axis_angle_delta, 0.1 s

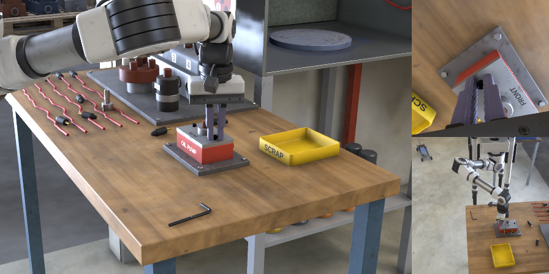R 708 -22 73, 1 0 -100, -92 38 -1, 10. Base. Camera 111 -1075 528, 45 82 -36, 88 -48 1

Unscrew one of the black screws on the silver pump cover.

position: 0.0 0.0 0.0; rotation: -0.05 0.00 1.00 9.5; gripper: 0.0
